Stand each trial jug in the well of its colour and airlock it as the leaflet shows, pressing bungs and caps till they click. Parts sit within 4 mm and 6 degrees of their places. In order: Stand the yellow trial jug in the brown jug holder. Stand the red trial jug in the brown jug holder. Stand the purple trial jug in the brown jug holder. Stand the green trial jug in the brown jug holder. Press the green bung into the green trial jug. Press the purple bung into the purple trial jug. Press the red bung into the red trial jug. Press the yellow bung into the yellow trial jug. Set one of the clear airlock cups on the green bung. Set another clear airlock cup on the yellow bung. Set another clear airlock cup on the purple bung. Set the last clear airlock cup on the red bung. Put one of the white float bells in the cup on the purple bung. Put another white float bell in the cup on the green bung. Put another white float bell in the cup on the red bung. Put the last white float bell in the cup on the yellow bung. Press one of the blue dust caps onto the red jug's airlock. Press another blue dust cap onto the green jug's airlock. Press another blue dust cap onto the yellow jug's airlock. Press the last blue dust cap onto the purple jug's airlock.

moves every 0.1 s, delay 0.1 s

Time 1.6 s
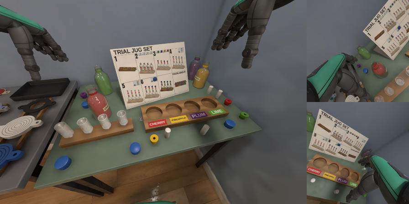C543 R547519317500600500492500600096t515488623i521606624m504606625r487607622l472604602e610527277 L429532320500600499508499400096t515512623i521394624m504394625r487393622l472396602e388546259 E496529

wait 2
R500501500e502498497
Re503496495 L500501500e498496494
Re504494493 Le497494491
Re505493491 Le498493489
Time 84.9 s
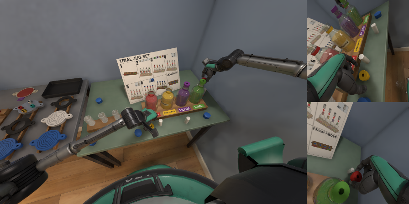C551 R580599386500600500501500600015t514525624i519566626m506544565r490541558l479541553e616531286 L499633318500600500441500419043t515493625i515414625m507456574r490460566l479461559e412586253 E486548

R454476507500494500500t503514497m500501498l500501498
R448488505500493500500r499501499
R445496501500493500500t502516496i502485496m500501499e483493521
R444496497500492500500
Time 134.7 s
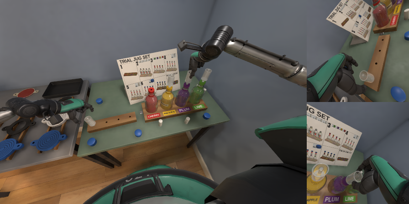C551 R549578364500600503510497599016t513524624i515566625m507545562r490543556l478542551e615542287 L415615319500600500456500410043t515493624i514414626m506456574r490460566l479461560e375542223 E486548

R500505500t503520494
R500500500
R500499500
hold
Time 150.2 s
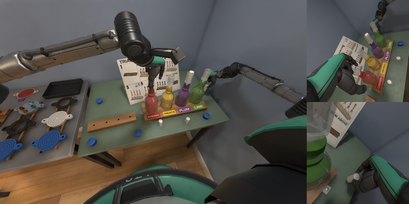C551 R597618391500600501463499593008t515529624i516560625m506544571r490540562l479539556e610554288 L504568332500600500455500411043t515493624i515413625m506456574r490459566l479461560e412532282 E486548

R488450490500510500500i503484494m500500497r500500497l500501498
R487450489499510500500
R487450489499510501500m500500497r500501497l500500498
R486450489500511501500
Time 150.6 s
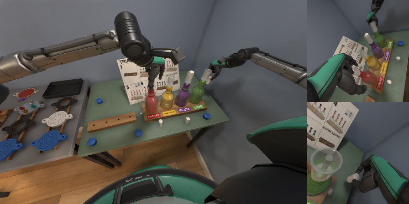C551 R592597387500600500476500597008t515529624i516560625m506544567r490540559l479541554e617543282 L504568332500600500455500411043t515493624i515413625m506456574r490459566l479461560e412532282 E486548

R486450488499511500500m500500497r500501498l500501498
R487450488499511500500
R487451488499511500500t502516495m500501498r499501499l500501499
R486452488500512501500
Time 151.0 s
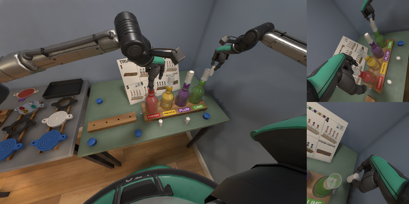C551 R586576381500600500493499600008t515529624i516560625m506544564r490542557l478542552e620537279 L504568332500600500455500410043t515493624i515413625m506456574r490459566l479461560e412532282 E486548

R484455487500512501500
R482469485499514500500
R479484483499516500500
R480496484499515500500
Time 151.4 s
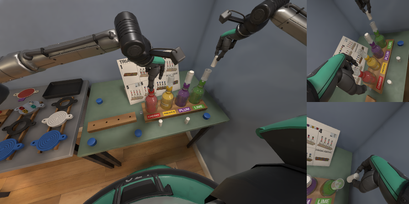C551 R578560374499600501516499599008t515530624i516560625m506545563r490542556l478542551e619536280 L504568332500600500455500410043t515493624i515413625m506456574r490459566l479461560e412532282 E486548

R484502487499512500500
R491504492499507500500
R497502497
hold
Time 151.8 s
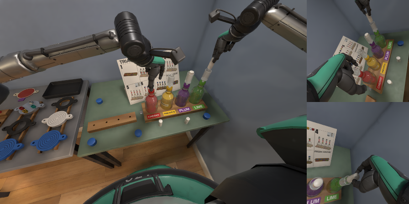C551 R574561370500600501528499596008t515530624i516560625m506545563r490542556l478542551e618537282 L504568332500600500455500411043t515493624i515413625m506456574r490459566l479461560e412532282 E486548

hold
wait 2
R500502500
R501506501
R501510500
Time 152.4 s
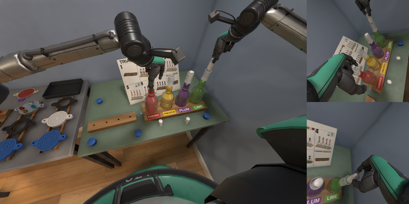C551 R574561371499600500527500596008t515530624i516560625m506545563r490542556l478542551e618537282 L504568332500600500455500411043t515493624i515413625m506456574r490459566l479461560e412532282 E486548

R500513500
R499516500
R500518500
R500517499
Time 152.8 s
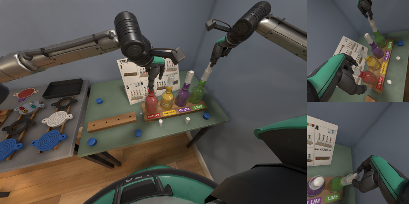C551 R574567371499600500527500596008t515530624i516560625m506545563r490542556l478542551e619537281 L504568332500600500455500410043t515493624i515413625m506456574r490459566l479461560e412532282 E486548

R500515499
R500512500
R500508500
R500504500
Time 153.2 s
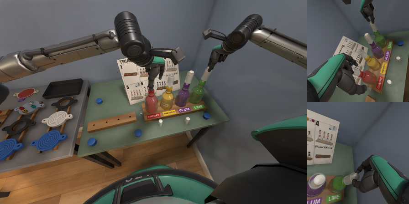C551 R574574371499600500527500596008t515530624i516560625m506545563r490542556l478542551e619537280 L504568332500600500455500410043t515493624i515413625m506456574r490459566l479461560e412532282 E486548

hold
hold
R500502500t501508498i501492498
R500503500t500499500i500499500
Ri500501500
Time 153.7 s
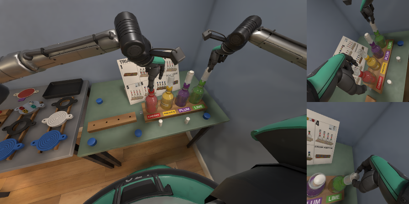C551 R574574371499600500527500596008t515530624i516560625m506545563r490542556l478542551e620537280 L504568332500600500455500410043t515493624i515413625m506456574r490459566l479461560e412532282 E486548

R500501500t500499500i500502500
R500493500t500499500i500502500
R500484500t500498500i500503500
R501475500t500492500i499510500m500498503r500500502l501498502
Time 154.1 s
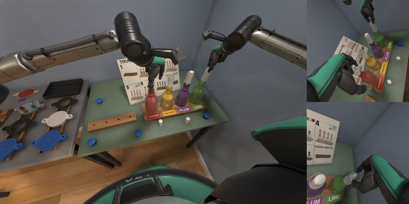C551 R574573371499600500527500596012t515527624i516563625m506545563r490542556l478542551e619537280 L504568332500600500455500410043t515493624i515413625m506456574r490459566l479461560e412532282 E486548

R500472500t500487500i499515500m500499504r500498506l500499503
R499481499t500488500i499514500m500499507l501498504
R499493499t500493500m500499507l500499505
R500499500m500500506r500500502
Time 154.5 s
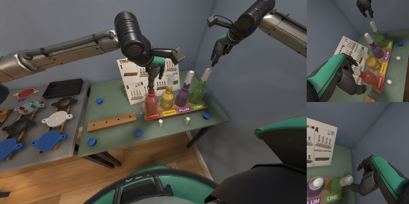C551 R574564371499600500527500596030t515516624i515577625m506544568r490540561l478540555e619537281 L504568332500600500455500410043t515493624i515413625m506456574r490459566l479461560e412532282 E486548

Rr500500502l500500503
Rr500500502 B500500499
Rm500500501r500500502 B496503490
Rr500500502l501500501 B491509473
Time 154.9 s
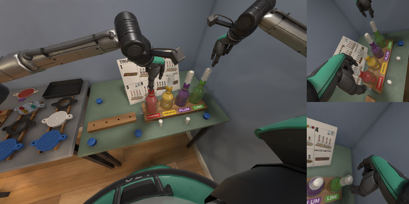C551 R574563371499600500527500596034t515513624i515580625m506544574r490540564l478539559e618537281 L504568332500600500455500411043t515493624i515413625m506456574r490459566l479461560e412532282 E486548

B485516456
B481520444
B479522438
B481522440
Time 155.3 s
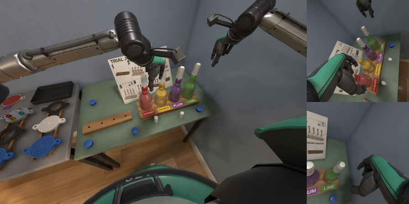C551 R574564371499600500527500596034t515513624i515580625m506544574r490540566l479539560e618537281 L504569332500600500455500411043t514493624i515413625m506456574r490459566l479461560e412532282 E486548

B483519448
B488513462
B494506481
hold
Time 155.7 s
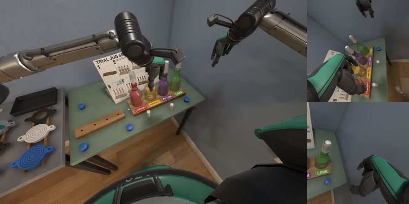C551 R574563371499600501527500596034t515513624i515580625m506544574r490540566l479539560e619537282 L504568332500600500455501410043t514493624i515413625m506456574r490459566l479461560e413532283 E486548

hold
hold
hold
hold
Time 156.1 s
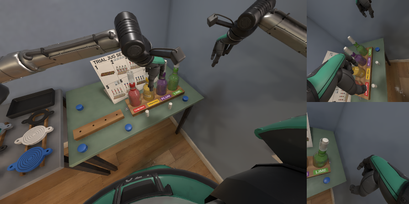C551 R574564371499600500527500596034t515513624i515580625m506544574r490540566l479539560e618537281 L504569332500600500455500411043t514493624i515413625m506456574r490459566l479461560e412532282 E486548

R487516495500496500500 L496518502500502500500t500497500i500505500
R476535492500493500500 L492538506500504500500t500496500i500506500
R470545491500491500500 L489549508500506500500
R467545490500491500500 L488549508500506500500t500496500
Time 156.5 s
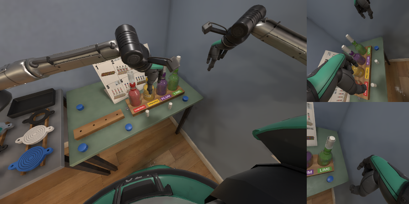C551 R568573369500600500521500598034t515513624i515580625m506544574r490540566l479539560e619539281 L502579333500600500452500412038t515490624i515418625m506456574r490459566l479461560e409539280 E486548

R466545489500490500500 L489550507500506500500t501498500i501503500e492520492
R467545488500490500500 L489550507501506500500t501493500i501509500m500500498r500500498l500500498
R468545488500491500500 L489550508501506500500t501500500i500501500m500500501r500501500l501500500
R468546489500491500500 L489550507500506500500t500501500i500497500m500500501
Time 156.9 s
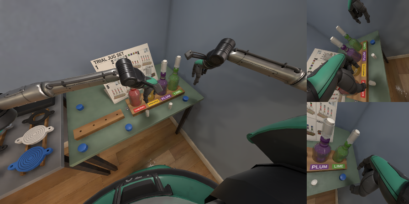C551 R554592364500600500507500600034t515513624i515580625m506544574r490540566l479539560e616545283 L497600336500600500444500417029t515485624i516425625m506456573r490459565l478461559e407548277 E486548

R467546489500490500500 L489550507500506500500t500502500r500500501l500500501
R467545489500490500500 L490548507500505500500i500498500e502516495
R467545489500491501500 L492541506501504500500e503513497
R469544489501491501500 L495531504501503500500e503511498
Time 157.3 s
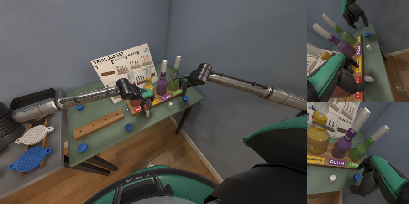C551 R540612359500600500493500600034t515513624i515580625m506544574r490540566l479539560e611556286 L493621339500600500437500422033t515487625i515420625m506456574r490460566l478461560e408556275 E486548

R475539491501492500500 L497518501
R483530494500495500500e490513504
R492517497500498500500 L499500500
L500500500
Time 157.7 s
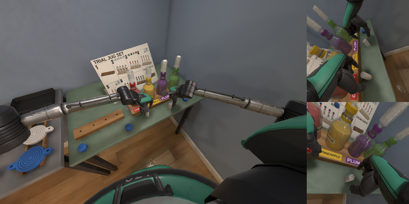C551 R530627356500600500483500599034t515513624i515580625m506544574r490540566l479539560e606562288 L492627340500600500436500424033t515487624i515420625m506456574r490460566l478461560e408557274 E486548

R500500499
hold
hold
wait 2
R501500500
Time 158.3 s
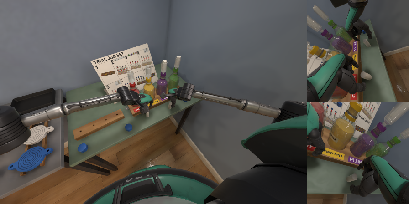C551 R530627356500600500483500599034t515513624i515580625m506544574r490540566l479539560e606562288 L492628340500600500436500423033t515487624i515420625m506456574r490460566l478461560e409558275 E486548

hold
hold
hold
L501508499t500494500i500505500
L502516499t500488500i500511500
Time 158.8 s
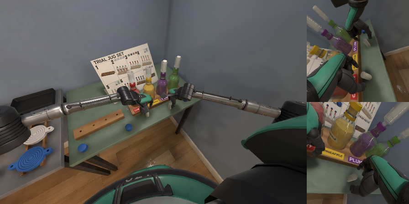C551 R530628356500600500483500599034t515513624i515580625m506544574r490540566l479539560e607562288 L492628340500600500436500423033t515487624i515420625m506456574r490460566l478461560e409558275 E486548

L502514499t500488500i500512500
L501506499t500489500i500512500
R500499500 L500502499t499489500i500511500
Lt500498499i500503499
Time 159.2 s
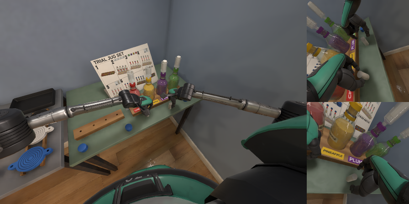C551 R530628356500600500483500599034t515513624i515580625m506544574r490540566l479539560e606562288 L493633340500600500436500423012t515472625i515435625m506456574r490460566l478461560e410560274 E486548

Lt501493498i501508498m500500498r500500498l501500498
L500497500t501487496i502513496m500500497r500500497
L499485501t501484495i502515495m500500497r500500497l501500497
L498470502500499500500m500500497r500500497
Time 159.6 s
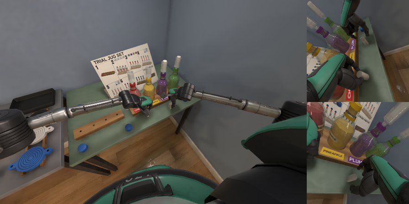C551 R530627356500600500483500599034t515513624i515580625m506544574r490540566l479539560e607562288 L493632340500600500436500423007t515470624i516438625m506456573r490460565l479461558e410560274 E486548

L496457504500497500500t502483495i503515495m500500497r500500497l501500498
L494451506500495500500t502484495m500500497r500500497l501500498e491476503
L493448507500495500500m500500497r500500497l500500498e492474504
L493447507499495500500e493475503
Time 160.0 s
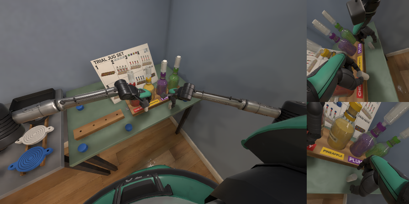C551 R530627356500600500483500599034t515513624i515580625m506544574r490540566l479539560e607562288 L491614342500600501440501420006t515469624i517439625m506456569r490460561l479461555e405550275 E486548

L493448507499495500500m500500497r500499497l500500498e494477502
L493447508500495500500e496476502
L492448508500495500500m500500497r500499498l500499498e497476502
L491449508500494500500
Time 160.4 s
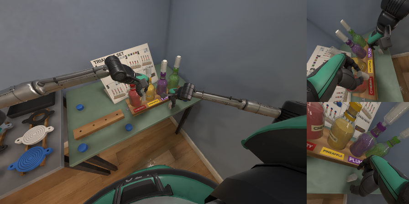C551 R530627356500600500483500599034t515513624i515580625m506544574r490540566l479539560e607562288 L487591345500600501446501416006t515469624i517438625m506456565r490459558l479461553e403540276 E486548

L488451511499492500500
L485452516499490500500m500499499r500499499l500499499
L483453518500488500500
L482456518500488500500
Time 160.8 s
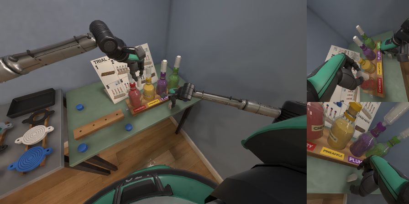C551 R530627356500600500483500599034t515513624i515580625m506544574r490540566l479539560e607562288 L482570351500600500457500410007t515469624i517438625m506455563r490459557l478459551e404531277 E486548

L480467519500486500500t503484495r499498499l500499500e504480502
L479481521500485500500
L482498519500487501500
L487509514500491501500
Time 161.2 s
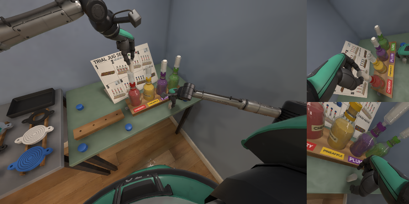C551 R530627356500600500483500599034t515513624i515580625m506544574r490540566l479539560e607562288 L474559358501600500474500403007t516469624i517438625m506455563r490457556l478458551e405526278 E486548

L493509507
hold
L500500499501500500500
L500500499
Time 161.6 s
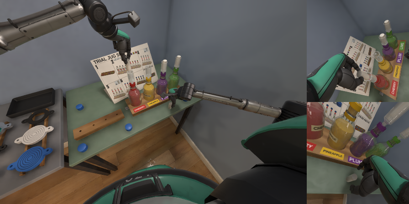C551 R530627356500600500483500599034t515513624i515580625m506544574r490540566l479539560e607562288 L471561362500600500482500402007t516469624i517438625m506455563r489457556l478458551e406526278 E486548

hold
hold
L501502502
L502504503
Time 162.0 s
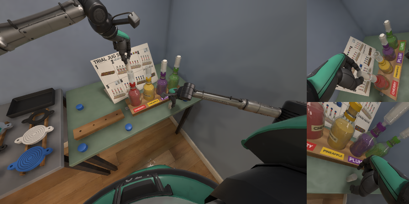C551 R530627356500600500483500599034t515513624i515580625m506544574r490540566l479539560e607562288 L471561362500600500482500402007t516469624i517438625m506455563r489457556l478458551e406527278 E486548

L502508502
L501512500
L500516500
L500518500
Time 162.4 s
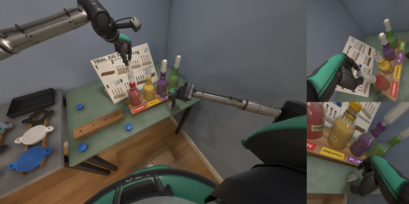C551 R530627356500600500483500599034t515513624i515580625m506544574r490540566l479539560e607562288 L471565362500600500482500402007t516469624i517438625m506455563r489457556l478458551e406528278 E486548

L500518500
L500516500
L500512499
L500507499
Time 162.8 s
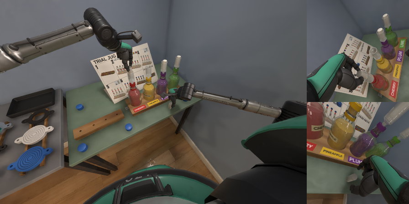C551 R530627356500600500483500599034t515513624i515580625m506544574r490540566l479539560e607562288 L471572363500600500482500402007t516469624i517438625m506455563r489457556l478458551e406532278 E486548

L500504500
hold
hold
Lt503484495
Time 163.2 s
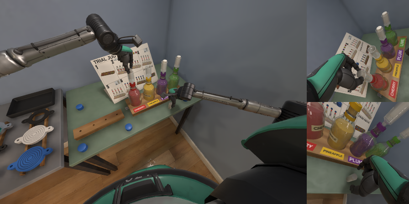C551 R530627356500600500483500599034t515513624i515580625m506544574r490540566l479539560e607562288 L471574363500600500482500402007t516469624i517438625m506455563r489457556l478458551e406533278 E486548

R500501500t500503500i500497500 Lt503488497i501512496
R500508502t500509500i500492500 Lt501496499i500504499
R500514503t500512500i500488500 L500501500t499500500i500499500
R500512502t500511500i500488500 Lt499501500
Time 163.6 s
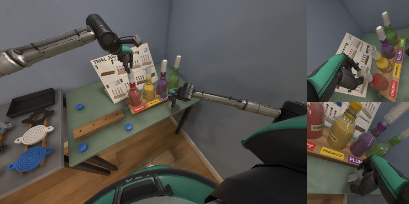C551 R530629357500600500483500599026t515518624i515575625m506544574r490540566l479539560e606563288 L471574363500600500482500402008t517470624i516438625m506455563r489457556l478458551e406533278 E486548

R500506501t500510500i501487500 L498500500500499500500t499502500i500498500
Rt500509500i500494500 L492499499500498500500t500502500
Rt500508500i500495500 L483501498500497500500t500505500i500494500m500500502r500501501l500501501e490497493
Rt501502499i501494498r500500499l500500499 L470511497500494500500t500511500i500488500m500501505r500501502l500500503
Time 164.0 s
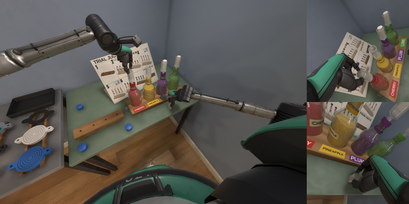C551 R530632357500600500483500599009t515530624i515563626m506544574r490540566l479539560e605564288 L469574362500600501484501401012t516472624i516435625m506455563r489457556l478458551e404532277 E486548

R499498500t501506497i502487495m500500497r500500497l500500497 L460522496500492500500t499515500i499484500m500500506r500502506l500501504
R498486501500499500500t501513495i503482493 L454529495499490500500t499518500i499482500m500500506r500501504l501502506
R495471503500498500500t501516495i502486495m500500497r500500497l501500497 L454529495500490500500t499514500i499487500m500500505r501503504
R489460506500497500500t501517495i502486496m500500497r500500497 L454529495500490500500t500508500m500501504r501502504l501500502e481509479
